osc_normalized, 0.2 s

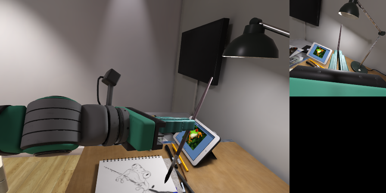R 746 572 209, 27 95 -18, 96 -25 13, 7. Camera 907 259 366, -67 69 -27, 70 71 5

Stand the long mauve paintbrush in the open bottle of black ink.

[0.070, -0.105, 0.031, 0.220, 0.004, -0.078, 1.00]
